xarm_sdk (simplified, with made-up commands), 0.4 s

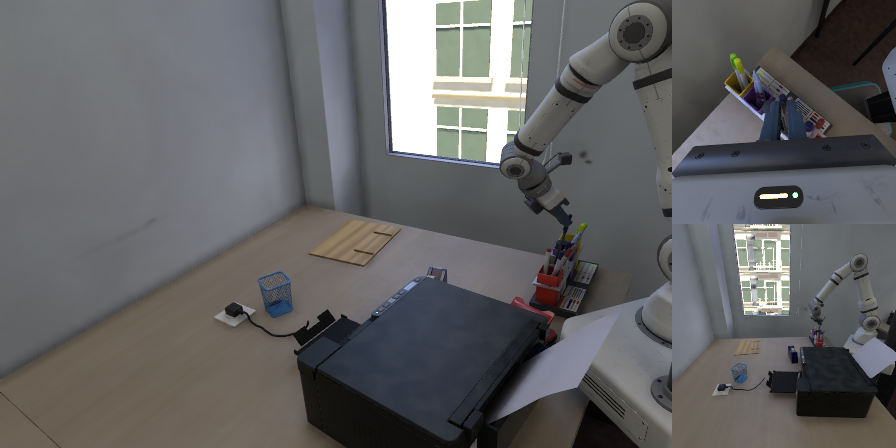R 418 0 218, -6 -61 -79, -99 11 0, 8. Base. Camera -523 786 785, 88 -19 -43, -26 -96 -9
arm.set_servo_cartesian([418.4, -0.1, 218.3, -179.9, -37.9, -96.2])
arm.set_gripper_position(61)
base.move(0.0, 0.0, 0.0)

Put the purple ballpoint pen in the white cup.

arm.set_servo_cartesian([419.5, 5.1, 166.4, -180.0, -37.7, -95.7])
arm.set_gripper_position(0)
